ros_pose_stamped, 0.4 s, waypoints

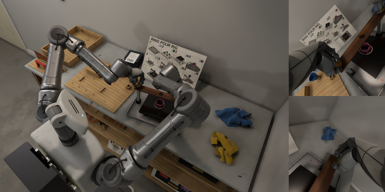R 665 -194 1041, 1 2 -100, 35 -94 -1, 17, tips 16 34 134, 26 69 135, 7 66 135, -11 44 64. L 584 96 1041, -1 1 -100, -99 11 1, 17, tips 16 -35 134, 25 -69 135, 7 -66 135, -10 -44 63. Base. Camera -76 -501 2002, 49 41 -77, 63 -77 0
right_pose: {position: {x: 0.6647, y: -0.1935, z: 1.0408}, orientation: {x: -0.984, y: -0.179, z: -0.006, w: 0.007}}
right_gripper: {position: 0.0171}
right_thumb: {thumb_x: 0.0159, thumb_y: 0.0344, thumb_z: 0.1339}
right_index: {index_x: 0.0260, index_y: 0.0693, index_z: 0.1351}
right_middle: {middle_x: 0.0070, middle_y: 0.0661, middle_z: 0.1345}
right_ring: {ring_x: -0.0105, ring_y: 0.0439, ring_z: 0.0642}
left_pose: {position: {x: 0.5837, y: 0.0957, z: 1.0415}, orientation: {x: -0.668, y: 0.744, z: 0.006, w: 0.002}}
left_gripper: {position: 0.0166}
left_thumb: {thumb_x: 0.0159, thumb_y: -0.0345, thumb_z: 0.1339}
left_index: {index_x: 0.0254, index_y: -0.0692, index_z: 0.1353}
left_middle: {middle_x: 0.0067, middle_y: -0.0655, middle_z: 0.1349}
left_ring: {ring_x: -0.0103, ring_y: -0.0439, ring_z: 0.0633}
base: {forward: 0.0000, left: 0.0000, turn_left: 0.000}

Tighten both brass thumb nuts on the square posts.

right_pose: {position: {x: 0.6657, y: -0.1927, z: 1.0409}, orientation: {x: -0.994, y: 0.108, z: -0.001, w: -0.001}}
right_gripper: {position: 0.0168}
right_thumb: {thumb_x: 0.0158, thumb_y: 0.0342, thumb_z: 0.1332}
right_index: {index_x: 0.0263, index_y: 0.0698, index_z: 0.1351}
right_middle: {middle_x: 0.0071, middle_y: 0.0669, middle_z: 0.1345}
right_ring: {ring_x: -0.0106, ring_y: 0.0441, ring_z: 0.0647}
left_pose: {position: {x: 0.5842, y: 0.0963, z: 1.0414}, orientation: {x: -0.425, y: 0.905, z: 0.000, w: 0.000}}
left_gripper: {position: 0.0173}
left_thumb: {thumb_x: 0.0159, thumb_y: -0.0336, thumb_z: 0.1340}
left_index: {index_x: 0.0251, index_y: -0.0699, index_z: 0.1354}
left_middle: {middle_x: 0.0071, middle_y: -0.0663, middle_z: 0.1349}
left_ring: {ring_x: -0.0103, ring_y: -0.0432, ring_z: 0.0635}
